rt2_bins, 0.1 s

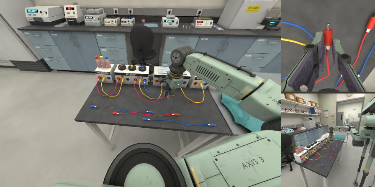R 633 -130 84, 0 0 -100, -96 -28 0, 12. Base. Head 5 47. Camera 235 7 511, 68 6 -73, 9 -100 0

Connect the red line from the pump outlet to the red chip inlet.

0 134 132 128 128 128 143 254 128 128 128 128 128
